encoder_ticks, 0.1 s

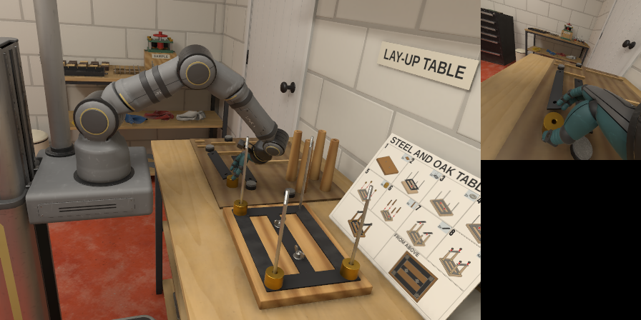R joints 13 53 12 85 36 67 -90, 447 101 56, -48 13 -87, 26 96 0, 51, tips 13 8 105, 20 71 105, 5 72 105. Torso joints 582. Base. Camera 117 -916 571, 30 87 -40, 95 -29 9
2190,2648,2185,3021,2456,2811,1028,51,13,8,105,20,71,105,5,72,105,582,0,0,2048

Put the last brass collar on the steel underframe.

2179,2687,2169,3004,2469,2797,1004,51,13,8,105,19,70,105,5,71,105,583,0,0,2048
